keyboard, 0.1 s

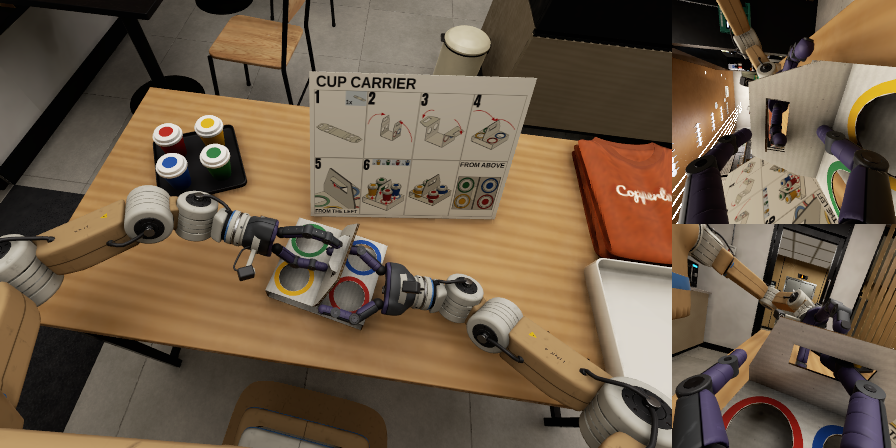R 9 580 214, -99 -9 10, 12 -22 97, 86, tips 0 -52 146, 0 50 146. L 1 571 258, 95 22 -20, -24 97 -5, 76, tips 0 47 146, 0 -46 147. Base. Camera 678, 3 87 49, 100 -3 0

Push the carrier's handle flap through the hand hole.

R> d4 s1 x1 L> a2 r3 w1
